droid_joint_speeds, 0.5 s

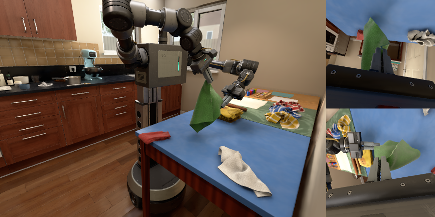R joints 121 37 -105 119 -46 13 0, 504 -91 1162, 20 54 -82, 10 -84 -53, 4. L joints 78 29 -77 93 -59 20 56, 525 24 1019, -16 -74 -66, 98 -21 0, 3. Torso joints 765. Base. Camera 905 -738 1266, -71 62 -33, 66 75 2

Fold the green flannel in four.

[-0.04, 0.07, -0.01, -0.01, 0.07, 0.05, -0.56, 1.00, 0.34, 0.00, -0.05, 0.22, -0.36, -0.16, 0.41, 0.99, -0.001, 0.000, 0.000, 0.000]
